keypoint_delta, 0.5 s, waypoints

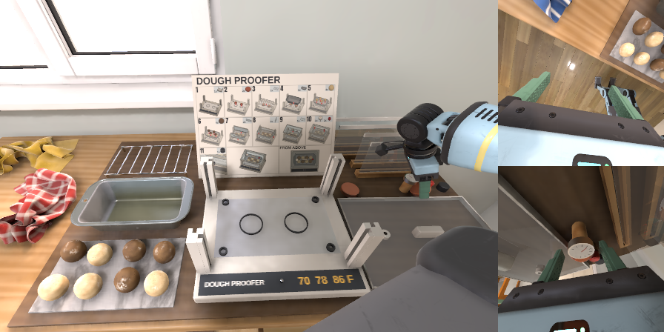R 485 475 435, 40 91 -10, 23 1 97, 66. L -512 306 47, -2 100 8, 97 0 25, 110. Base. Head -24 43. Camera 520, 0 68 73, 100 0 0

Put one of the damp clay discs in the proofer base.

R503506499500501501500500501 L500500500 B500500500
